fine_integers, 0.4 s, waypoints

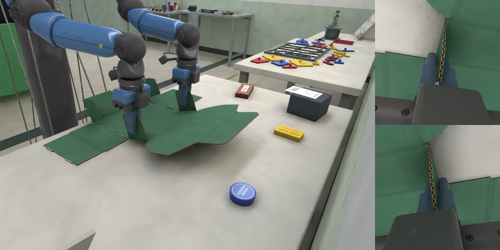R 529 -118 46, -4 -1 -100, 2 -100 0, 7. L 524 131 49, -3 0 -100, 2 -100 0, 7. Base. Camera 1028 -570 408, -50 73 -47, 81 59 4
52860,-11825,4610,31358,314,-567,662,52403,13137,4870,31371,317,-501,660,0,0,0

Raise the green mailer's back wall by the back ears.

50502,-11865,4778,30634,402,7126,1971,50003,13149,4844,30614,287,7115,6,-24,-5,-1
